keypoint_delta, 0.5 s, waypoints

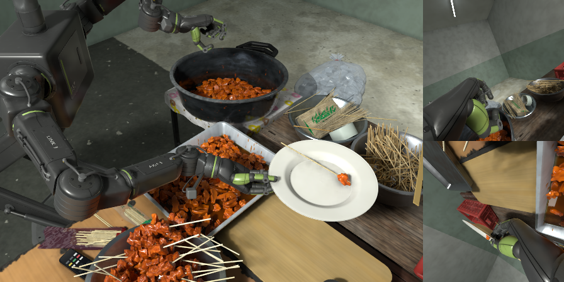R 137 700 646, 88 -46 -16, 45 89 -5, 5, tips 17 61 119, 21 80 126, 4 83 125, -13 81 123, -28 87 110. L 9 568 1078, 59 81 -7, -76 52 -38, 13, tips 17 -27 106, 18 -67 108, 6 -43 74, -10 -40 66, -22 -40 59. Camera 906, -1 67 74, 100 2 0

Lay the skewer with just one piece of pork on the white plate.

R507549454508515496501506497t505524483i500481497m500488498r500498500l500502500 L494498506501501500507495502t500500500i500500500m500500500r500500500l500500500
